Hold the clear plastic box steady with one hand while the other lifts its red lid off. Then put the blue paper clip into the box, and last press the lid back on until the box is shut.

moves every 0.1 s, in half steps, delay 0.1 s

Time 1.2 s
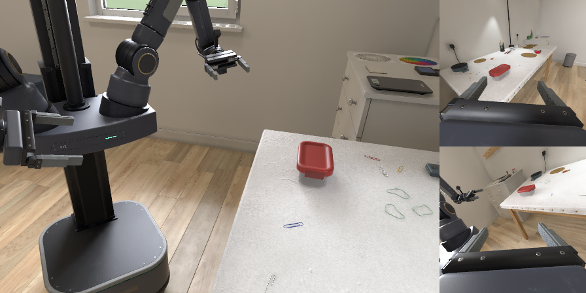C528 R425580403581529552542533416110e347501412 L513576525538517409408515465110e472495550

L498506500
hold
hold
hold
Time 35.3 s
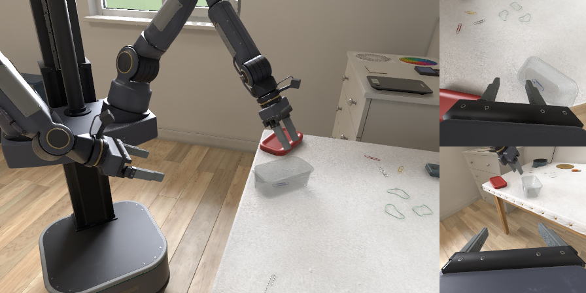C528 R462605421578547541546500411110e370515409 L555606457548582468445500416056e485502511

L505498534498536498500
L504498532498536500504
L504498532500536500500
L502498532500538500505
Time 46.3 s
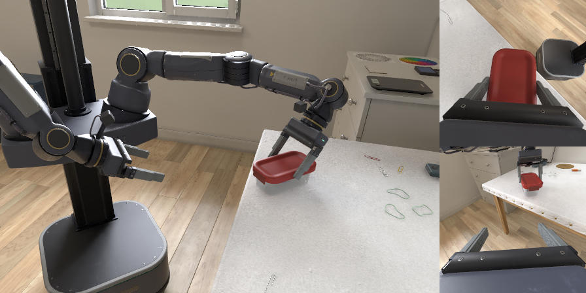C528 R462605421578547541546500411110e370515409 L545612434449581470450500586097e515564504

L534494507500464500500
L536496509500462500500
L538496509500462500500
L538496509500462500500
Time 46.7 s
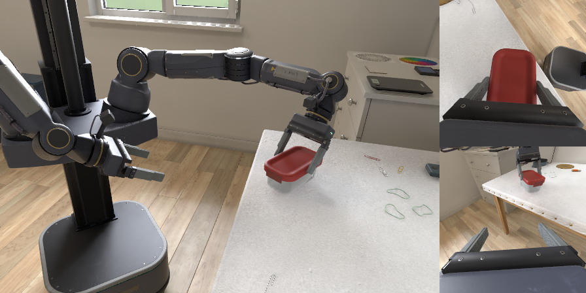C528 R462605421578547541546500411110e370515409 L551611436456581461433500574097e516563510

L538496507500462498500
L538496509500462498500
L541498510498462500500
L539498511498462500500e501490524
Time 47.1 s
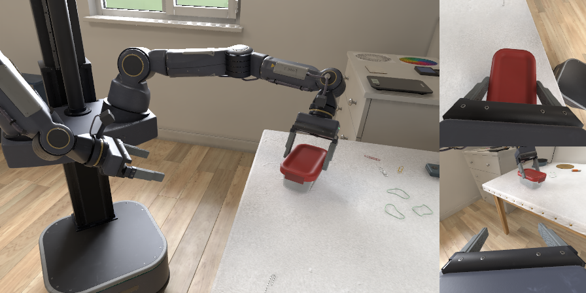C528 R462605421578547541546500411110e370515409 L559611437469581451415500553097e517562517

L530500508500468500500
L524502507500476498500
L515510505500484498500
L505512503
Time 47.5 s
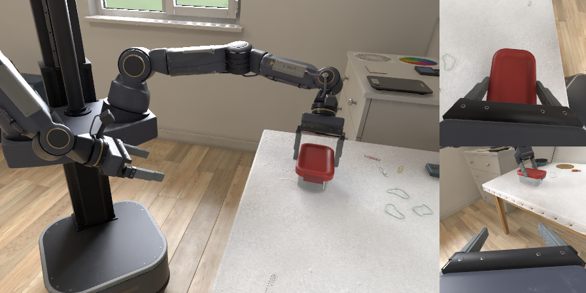C528 R462605421578547541546500411110e370515409 L568611439483581444404500528097e517560522

L498510500500498500500
L498506500
L498502500
hold
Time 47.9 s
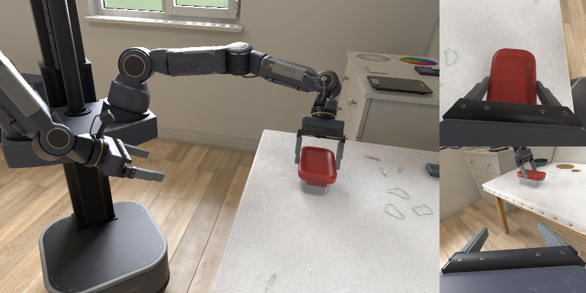C528 R462605421578547541546500411110e370515409 L569614439485581443403500525097e517561522

hold
L496498501500500500513
hold
hold
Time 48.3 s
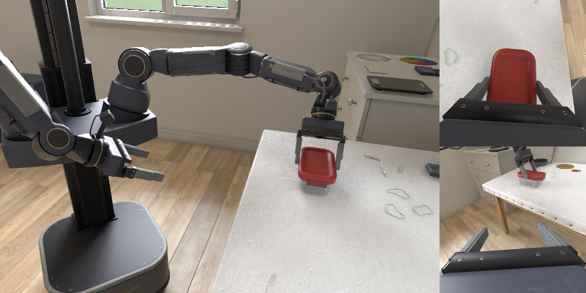C528 R462605421578547541546500411110e370515409 L569614439485581443403500525097e517562523

hold
hold
hold
L499492504
L500484508
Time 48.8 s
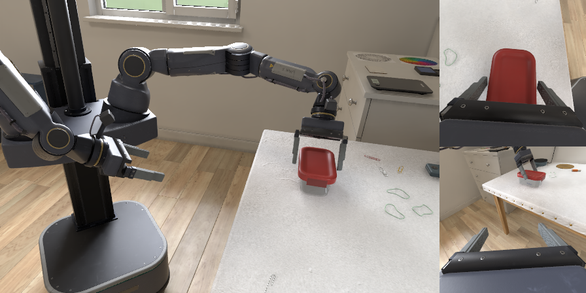C528 R462605421578547541546500411110e370515409 L569614439485581443403500525110e517562523

L501466516
L501450526
L497434535
L486424544
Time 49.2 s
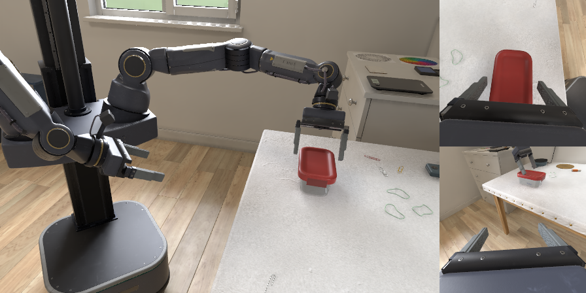C528 R462605421578547541546500411110e370515409 L570607443485581443403500525110e516558525

L475420550
L468422551
L468432545
L474450534
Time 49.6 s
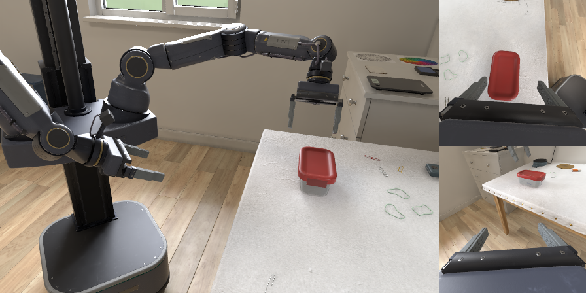C528 R462605421578547541546500411110e370515409 L565591453486581443403500525110e513548536

L485472517
L493488507
hold
hold
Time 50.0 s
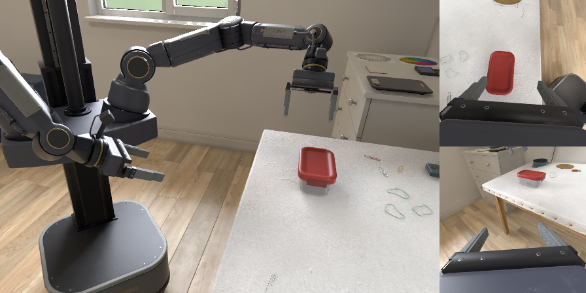C528 R462605421578547541546500411110e370515409 L562586457485581443403500525110e511544541

L496498501
hold
hold
hold
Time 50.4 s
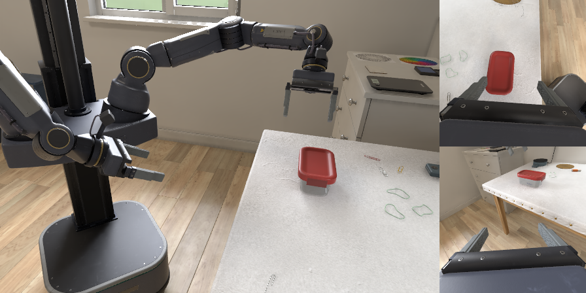C528 R462605421578547541546500411110e370515409 L562586457485581443403500525110e511544541

hold
hold
hold
hold
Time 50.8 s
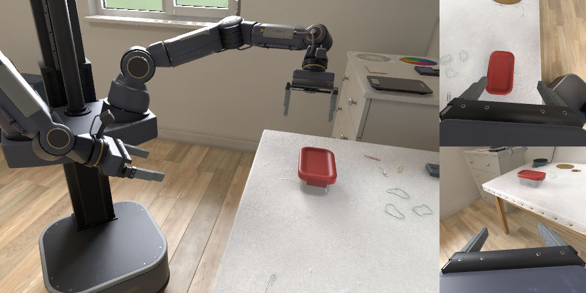C528 R462605421578547541546500411110e370515409 L562586457485581443403500525110e511544541

done
